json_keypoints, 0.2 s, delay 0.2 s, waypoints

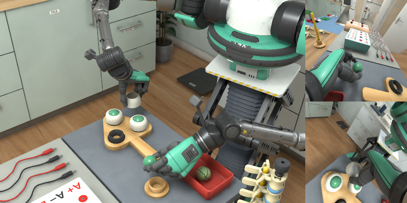R 363 -245 94, 0 0 -100, -100 0 0, 50, tips 15 12 124, 23 77 126, 7 78 125, -10 43 57, -22 42 52. L 545 -33 77, 11 -77 -63, -99 -15 1, 21, tips 15 -22 124, 15 -71 126, 7 -45 63, -10 -43 56, -22 -42 51. Base. Camera 1106 372 767, -66 -48 -58, -59 81 1
{"right": {"points": [362.8, -244.8, 214.1, 397.7, -244.9, 94.1, 327.5, -245.1, 94.2], "thumb": [14.8, 12.4, 124.1], "index": [23.5, 77.5, 125.6], "middle": [6.8, 77.8, 125.3], "ring": [-9.8, 42.6, 57.1], "little": [-22.2, 41.7, 51.8]}, "left": {"points": [531.3, 59.9, 152.0, 524.7, -35.9, 77.2, 565.1, -29.5, 76.7], "thumb": [14.6, -21.8, 124.3], "index": [14.8, -70.8, 125.7], "middle": [6.6, -44.9, 62.5], "ring": [-10.3, -42.8, 55.6], "little": [-21.9, -41.8, 50.7]}, "base": [0.0, 0.0, 0.000]}

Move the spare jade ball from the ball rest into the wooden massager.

{"right": {"points": [363.1, -245.3, 214.4, 390.6, -244.7, 94.4, 335.8, -244.8, 94.4], "thumb": [14.8, 20.6, 123.3], "index": [22.9, 74.2, 124.5], "middle": [6.6, 72.7, 124.2], "little": [-21.2, 40.8, 51.5]}, "left": {"points": [526.2, -16.9, 156.5, 504.8, -113.4, 87.1, 531.0, -115.3, 86.8], "thumb": [16.6, -43.6, 118.4], "index": [17.9, -48.7, 119.2], "middle": [6.6, -44.9, 62.4], "ring": [-10.5, -42.4, 55.8], "little": [-21.1, -41.0, 51.5]}, "base": [-0.3, 0.1, 0.001]}
